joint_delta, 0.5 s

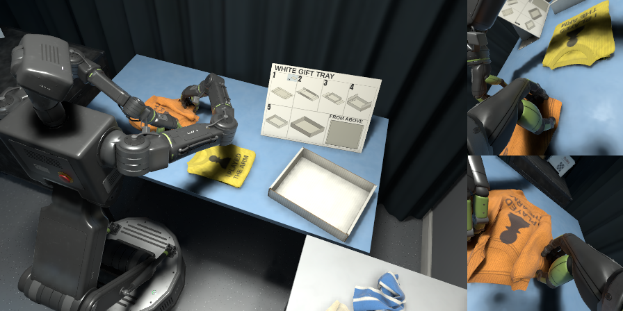R joints 71 33 -79 66 112 -57 -61, 566 -113 824, 1 11 -99, 17 98 11, 30, tips 15 24 124, 21 70 126, 4 69 125, -13 70 122, -27 72 109. L joints 86 9 -109 110 -138 55 -109, 371 -115 820, 1 0 -100, -65 76 0, 40, tips 15 -19 124, 21 -74 126, 4 -75 125, -12 -75 122, -27 -77 110. Torso joints 379. Base. Camera -430 -689 1892, 59 22 -78, 36 -93 1

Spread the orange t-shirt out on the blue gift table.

R492495501492498503493501t500500500i500500499m500500500r500500500l500500500 L492499495494491496501501t500501500i500500500m500500500r499500500l500500500
